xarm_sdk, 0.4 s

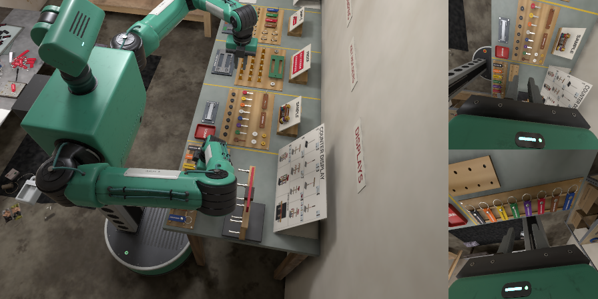R 332 54 169, -39 -1 -92, 1 -100 1, 38. L 456 380 461, 0 0 -100, 100 0 0, 21. Base. Camera 538 -515 1299, -8 51 -85, 99 17 1
right.set_servo_cartesian([331.9, 54.0, 168.6, 179.5, 22.7, 0.5])
right.set_gripper_position(297)
left.set_servo_cartesian([455.8, 380.2, 461.5, 180.0, -0.1, 89.9])
left.set_gripper_position(161)
base.move(0.0, 0.0, 0.0)

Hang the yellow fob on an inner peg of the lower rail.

right.set_servo_cartesian([331.9, 53.7, 118.1, 179.6, 22.4, 0.4])
left.set_servo_cartesian([455.5, 379.8, 460.5, 180.0, -0.2, 89.9])
base.move(0.1, -0.2, 0.0)
